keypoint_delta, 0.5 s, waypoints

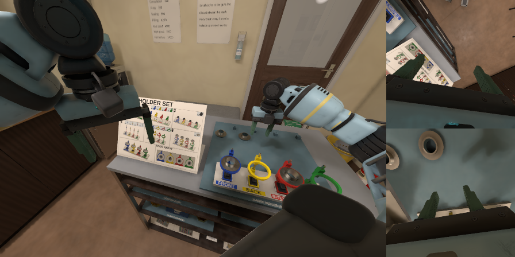R 310 369 473, 1 100 0, 98 -1 -19, 55. L -154 198 207, 0 100 0, -89 0 -45, 110. Base. Camera 1359, 0 59 81, 100 0 0

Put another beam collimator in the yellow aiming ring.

R490562599500500503498501493 L500500500
